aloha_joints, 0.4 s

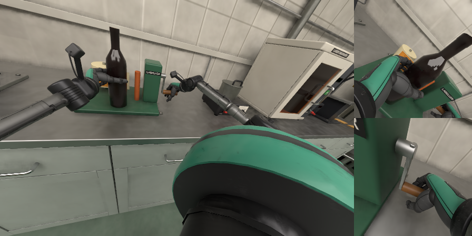R joints -42 71 67 93 70 -50 39, 491 -653 34, 35 13 -93, 70 -70 17, 33, tips 15 23 124, 21 70 125, 4 72 125, -12 71 122, -28 74 109. L joints 96 -20 -81 48 24 -14 138, 597 -396 155, -4 -99 -13, -100 4 -1, 84, tips 15 3 124, 21 -96 126, 4 -96 125, -12 -97 122, -28 -98 106. Torso joints 147. Camera 160 -80 342, 32 -77 -55, -84 -50 22
[1.677, -0.349, -1.422, 0.832, 0.414, -0.252, 2.408, 0.87, 0.015, 0.003, 0.124, 0.021, -0.096, 0.126, 0.004, -0.096, 0.125, -0.012, -0.097, 0.122, -0.028, -0.098, 0.106, -0.729, 1.246, 1.164, 1.621, 1.223, -0.871, 0.676, 0.35, 0.015, 0.023, 0.124, 0.021, 0.070, 0.125, 0.004, 0.072, 0.125, -0.012, 0.071, 0.122, -0.028, 0.074, 0.109, 0.147]

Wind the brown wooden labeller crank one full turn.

[1.675, -0.354, -1.418, 0.828, 0.409, -0.257, 2.407, 0.56, 0.015, -0.015, 0.124, 0.021, -0.086, 0.125, 0.004, -0.083, 0.125, -0.012, -0.084, 0.122, -0.028, -0.086, 0.109, -0.729, 1.241, 1.165, 1.626, 1.219, -0.870, 0.680, 0.08, 0.015, 0.037, 0.124, 0.021, 0.060, 0.125, 0.004, 0.058, 0.125, -0.012, 0.059, 0.122, -0.028, 0.061, 0.109, 0.147]
